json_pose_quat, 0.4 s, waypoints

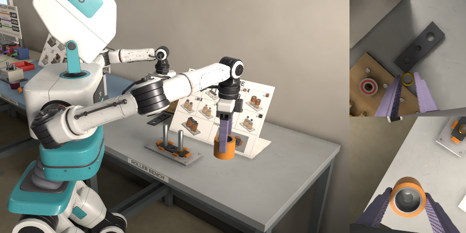R 569 -120 967, 0 0 -100, 35 94 0, 69. L 365 511 861, 0 1 -100, -96 -29 -1, 28. Base. Camera 358 -1155 1519, 4 92 -40, 100 -4 1
{"right": {"position": [0.569, -0.120, 0.967], "rotation": [0.000, 0.177, 0.984, 0.002], "gripper": 0.069}, "left": {"position": [0.365, 0.511, 0.861], "rotation": [0.004, -0.804, 0.595, 0.001], "gripper": 0.028}, "base": [0.000, 0.000, 0.000]}

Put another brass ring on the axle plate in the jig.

{"right": {"position": [0.569, -0.119, 0.969], "rotation": [0.001, 0.177, 0.984, 0.002], "gripper": 0.059}, "left": {"position": [0.339, 0.369, 0.906], "rotation": [0.000, -0.804, 0.595, 0.000], "gripper": 0.000}, "base": [0.000, 0.000, 0.001]}
